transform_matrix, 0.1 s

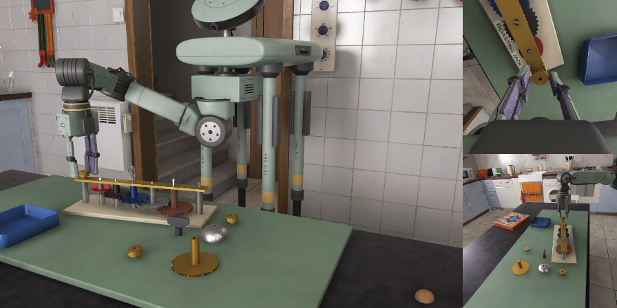R 680 -77 117, 0 0 -100, 100 -3 0, 36. Base. Camera 1258 811 395, -79 -57 -24, -58 81 0
matrix: 0.027 1.000 0.001 0.680 1.000 -0.027 0.003 -0.077 0.003 0.000 -1.000 0.117; gripper: 0.036
base: 0.000 0.000 0.000

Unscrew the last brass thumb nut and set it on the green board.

matrix: 0.468 0.884 0.002 0.680 0.884 -0.468 0.002 -0.077 0.003 0.001 -1.000 0.118
